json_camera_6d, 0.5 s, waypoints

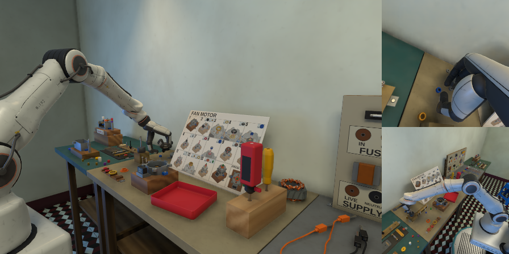R -162 142 1205, 4 98 18, 88 -12 46, 7, tips 25 46 155, 25 87 156, 9 62 105, -14 57 94, -30 56 85. Base. Camera 366, -1 -99 -17
{"arm": {"position": [-0.162, 0.142, 1.205], "rotation": [-0.472, -0.141, 0.870, 0.881, -0.121, 0.458], "gripper": 0.007, "thumb": [0.025, 0.046, 0.155], "index": [0.025, 0.087, 0.156], "middle": [0.009, 0.062, 0.105], "ring": [-0.014, 0.057, 0.094], "little": [-0.030, 0.056, 0.085]}, "base": [0.000, 0.000, 0.000]}

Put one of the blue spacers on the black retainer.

{"arm": {"position": [-0.162, 0.160, 1.217], "rotation": [-0.471, -0.144, 0.870, 0.881, -0.122, 0.457], "gripper": 0.006, "thumb": [0.024, 0.047, 0.154], "index": [0.025, 0.087, 0.157], "middle": [0.009, 0.062, 0.106], "ring": [-0.014, 0.057, 0.094], "little": [-0.030, 0.056, 0.084]}, "base": [0.000, 0.000, 0.000]}
